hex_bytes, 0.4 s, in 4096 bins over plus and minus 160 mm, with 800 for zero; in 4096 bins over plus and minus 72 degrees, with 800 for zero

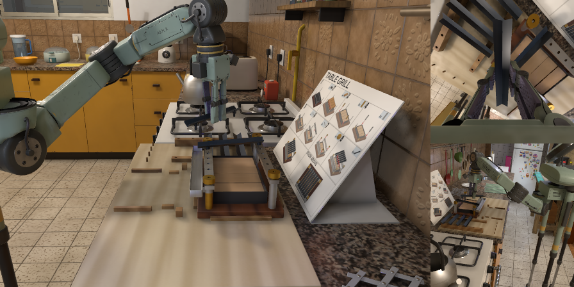R -1 232 877, 6 100 6, 65 0 -76, 25. Base. Camera 401, 0 34 94, 100 -1 0

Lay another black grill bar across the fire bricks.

754B698297C17FCAD9E29800800800
